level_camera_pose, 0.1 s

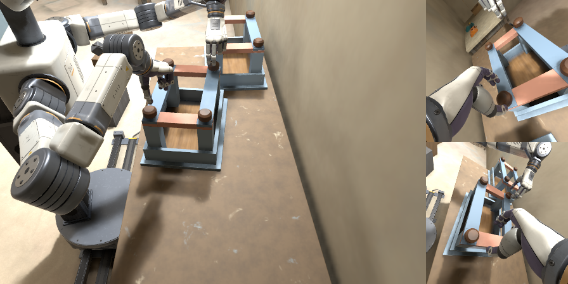R -173 520 692, 1 100 0, 40 0 91, 58, tips 15 10 125, 24 83 126, 6 83 125, -10 40 67, -22 39 60. L -10 565 966, -1 100 0, 1 0 100, 58, tips 15 -10 124, 24 -83 125, 6 -83 125, -10 -40 66, -22 -39 59. Camera 821, -1 73 68, 100 1 0
R457630423501600500540500591058t500500500i500500500m500500500r500500500l500500500 L498641492499600500501500600058t500500500i500500500m500500500r500500500l500500500

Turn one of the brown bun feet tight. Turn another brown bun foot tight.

R453635424501600500526500597058 L499643493500600500500500600058t500501500
